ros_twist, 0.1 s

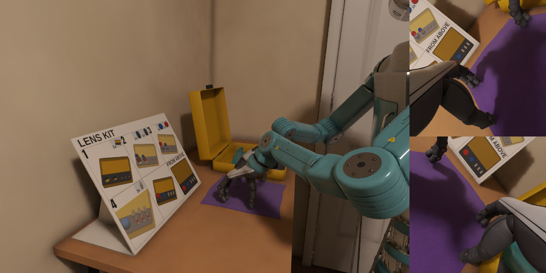R 517 -44 21, 2 -6 -100, 99 14 1, 72, tips 15 3 125, 21 90 126, 4 90 125. L 523 153 21, 1 5 -100, -98 21 0, 72, tips 15 -3 124, 21 -90 125, 4 -91 125. Base. Camera 374 864 407, 34 -91 -24, -94 -35 0

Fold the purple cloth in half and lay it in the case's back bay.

right_twist: {linear: {x: 0.001, y: -0.004, z: -0.022}, angular: {x: 0.00, y: 0.00, z: 0.00}}
right_gripper: {position: 0.071}
right_thumb: {thumb_x: 0.000, thumb_y: 0.000, thumb_z: 0.000}
right_index: {index_x: 0.000, index_y: 0.000, index_z: 0.000}
right_middle: {middle_x: 0.000, middle_y: 0.000, middle_z: 0.000}
left_twist: {linear: {x: -0.003, y: 0.000, z: -0.032}, angular: {x: 0.00, y: 0.00, z: 0.00}}
left_gripper: {position: 0.072}
left_thumb: {thumb_x: 0.000, thumb_y: 0.000, thumb_z: 0.000}
left_index: {index_x: 0.000, index_y: 0.000, index_z: 0.000}
left_middle: {middle_x: 0.000, middle_y: 0.000, middle_z: 0.000}
cmd_vel: {linear: {x: 0.000, y: 0.000}, angular: {z: 0.00}}
